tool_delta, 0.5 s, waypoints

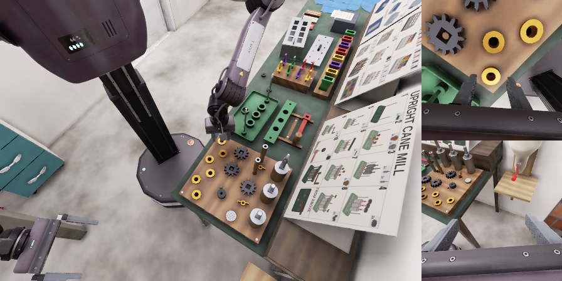R -372 553 26, 82 57 -4, -5 0 -100, 110. L -21 729 442, 0 100 0, -100 0 -4, 49. Base. Camera 766, -8 86 51, 100 9 0

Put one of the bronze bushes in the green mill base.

R500500500 L499498523500500500500 B500500500
